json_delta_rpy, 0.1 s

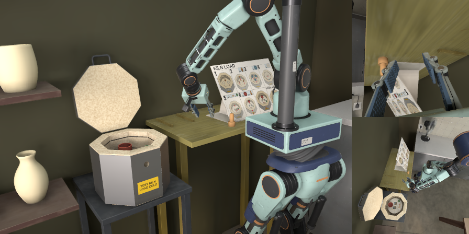R 308 227 1004, 46 -52 -72, 73 69 -3, 56. Base. Camera -823 891 1370, 87 -40 -28, -43 -90 -5

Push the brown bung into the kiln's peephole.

{"arm": {"position": {"x": -6.3, "y": -22.4, "z": -1.4}, "rotation": {"roll": -0.8, "pitch": -1.4, "yaw": -1.8}}}
